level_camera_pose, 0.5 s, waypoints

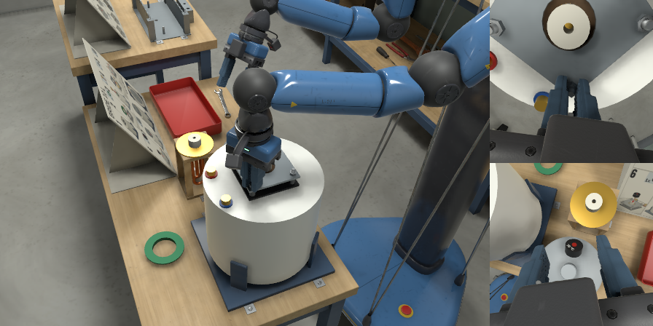R -26 678 980, -36 85 -39, -74 0 67, 56. L 22 686 661, 0 100 0, 82 0 -57, 12. Base. Camera 1691, 1 69 72, 100 -1 0
R494670495464585461426500567056 L505671415500600500582500443012 B500500500

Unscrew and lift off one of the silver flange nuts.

R494669495 L506671415500600500589500545000 B500500501
